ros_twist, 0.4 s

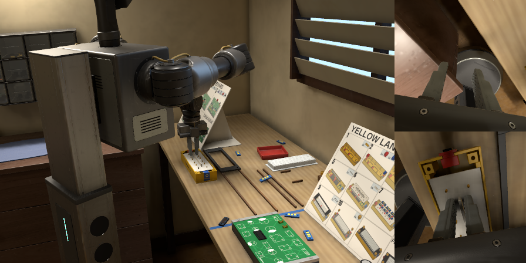R 403 65 824, 0 0 -100, 89 -46 0, 14. L 369 304 881, 0 0 -100, 21 -98 0, 37. Base. Camera -565 -1069 1415, 62 71 -32, 74 -67 -6

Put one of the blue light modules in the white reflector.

right_twist: {linear: {x: 0.035, y: -0.176, z: 0.081}, angular: {x: -0.08, y: -0.17, z: -0.02}}
right_gripper: {position: 0.029}
left_twist: {linear: {x: 0.000, y: 0.000, z: 0.000}, angular: {x: 0.00, y: 0.00, z: 0.00}}
left_gripper: {position: 0.037}
cmd_vel: {linear: {x: 0.000, y: 0.000}, angular: {z: 0.000}}
